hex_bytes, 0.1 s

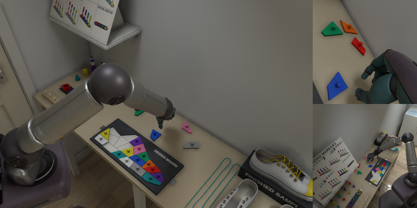R 29 868 787, -1 100 0, 16 0 99, 10, tips 15 29 124, 15 65 125, 6 43 71, -10 41 64, -21 39 59. Camera 955, 0 69 72, 100 -1 0

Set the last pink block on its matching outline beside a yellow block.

6DF8D48178018078B6E3E8008008008008008008008008008047FF818800800800
